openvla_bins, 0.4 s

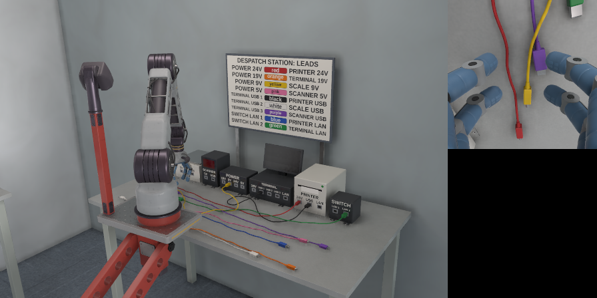R -212 148 2128, 4 95 31, -76 22 -60, 44, tips 19 -30 147, 18 30 147, -18 30 147, -18 -30 147. Base. Camera 1661, -4 -95 -31

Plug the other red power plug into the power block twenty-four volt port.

113 119 159 130 122 126 89 128 128 128 128 128 128 128 128 128 128 128 128 128 128 128
